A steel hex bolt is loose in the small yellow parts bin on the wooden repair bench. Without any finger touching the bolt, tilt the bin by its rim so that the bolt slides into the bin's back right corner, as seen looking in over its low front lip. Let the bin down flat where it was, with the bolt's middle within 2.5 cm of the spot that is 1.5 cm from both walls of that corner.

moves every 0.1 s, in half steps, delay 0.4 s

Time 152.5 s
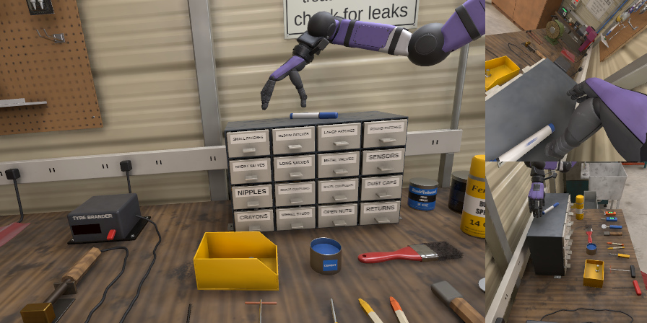C515 R528519454500600500400500500093t515490622i521603619m504605623r487605619l472601598e615487430

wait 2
Ri501500500r500493502l500498501
Ri502500500m501500500r500464501l501481507
Rm502500500r501441485l504457503
Ri502500500m502500500r503437465l509439482
Rr505459461l509450468
Rr503483470
Rr501497490l503492483
Rt500501500m500499500r500499493l502498494
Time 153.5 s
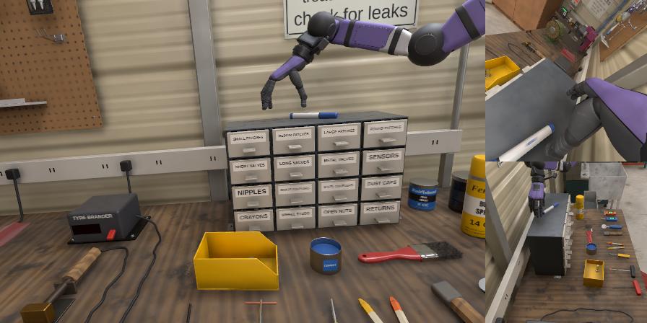C515 R528519454500600500400500500093t515490622i523603619m505605623r487560616l473573605e615487430

R494492494504496503500t500509500i500492502m500491500l501499497
R486482487508490507500t500512500i500490503m500488500
R479470473514484513500t500511500m500488500
R475464461517478516500t500511500i500492502m500488500
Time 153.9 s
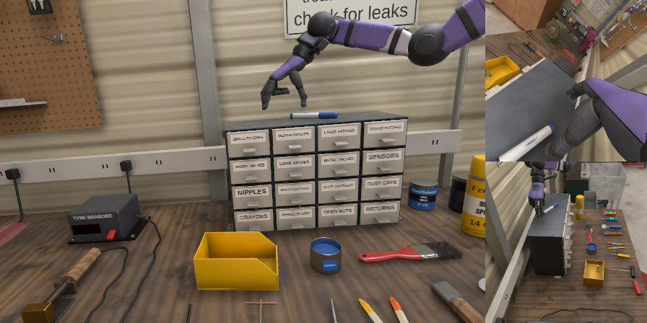C515 R528519454500600500400500500093t515490622i524603619m506605623r491532582l481533573e615487430

R474464451520474517500t500512500i500490501m500488500
R474470446522472516500t500510500i500488501m500488500
R475476441524470515500t500508500i500487500m500488500
R475478436525470516500t500505500i500488500m500488500
